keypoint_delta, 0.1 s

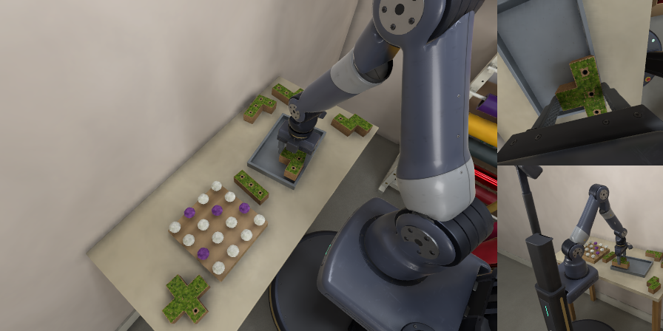R 139 697 457, 0 100 -1, 85 -1 -53, 78. Base. Camera 770, -1 86 52, 100 1 0

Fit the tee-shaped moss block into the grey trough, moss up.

R500503500509501494493501506 B500500500
